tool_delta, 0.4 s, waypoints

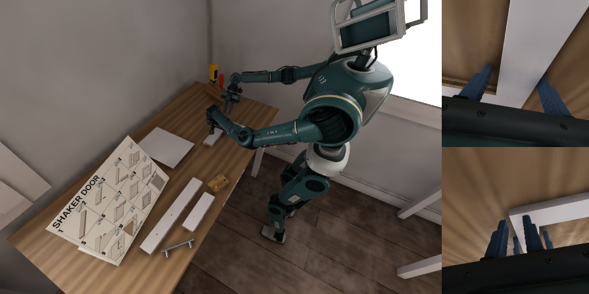R 59 856 1044, -20 91 -36, 87 0 -49, 24. L 11 900 920, 17 94 30, -87 0 49, 72. Base. Camera 1719, 2 75 66, 100 -2 0

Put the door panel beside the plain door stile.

R500500500500500500500 L494500481500499499538
